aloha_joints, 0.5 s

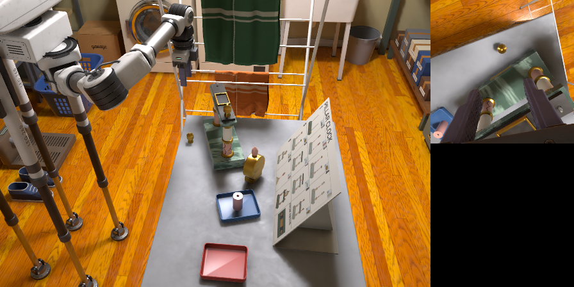R joints 39 107 -72 117 -67 97 -102, 605 158 291, 0 1 -100, -7 100 1, 50. Torso joints 659. Camera 1057 -924 1005, -23 72 -66, 96 29 -2
[0.686, 1.861, -1.254, 2.050, -1.164, 1.698, -1.775, 0.46, 0.659]

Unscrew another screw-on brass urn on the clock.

[0.662, 1.852, -1.268, 1.853, -1.218, 1.752, -1.373, 0.46, 0.657]
